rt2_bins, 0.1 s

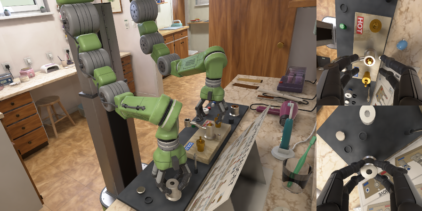R 543 -353 94, -1 0 -100, 60 80 0, 19, tips 19 -17 146, 18 18 145, -18 17 146, -18 -18 146. L 523 4 139, -6 -1 -100, 99 12 -6, 51, tips 18 34 146, 18 -33 146, -18 -33 146, -18 33 147. Base. Camera 816 -739 593, -54 72 -43, 82 56 -10

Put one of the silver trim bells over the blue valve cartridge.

0 127 140 141 128 128 128 247 128 128 128 128 128 128 128 128 128 128 128 128 128 142 133 128 127 128 151 128 128 128 128 128 128 128 128 128 128 128 128 128 128 128
